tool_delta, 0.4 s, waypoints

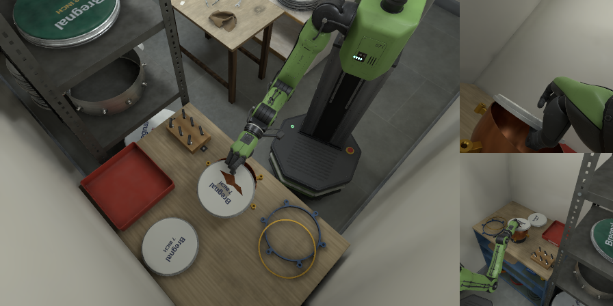R 18 959 415, -38 71 -60, -38 -71 -60, 18, tips 17 23 106, 17 69 108, 7 44 74, -10 40 66. Base. Camera 1116, 0 89 46, 100 0 0

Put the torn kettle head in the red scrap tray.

R501494494500500500491t500505500i501492500m500500500r500500500 B500500500
